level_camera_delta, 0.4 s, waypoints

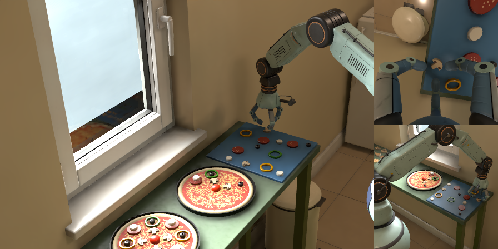R 261 1060 1812, 0 100 1, -80 1 -59, 41, tips 0 -28 132, 25 14 132, -25 14 133. Base. Camera 1097, -3 50 87, 100 5 0

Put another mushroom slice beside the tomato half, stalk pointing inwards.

R501517499500501500489t500506500i496498500m506497500 B500500500
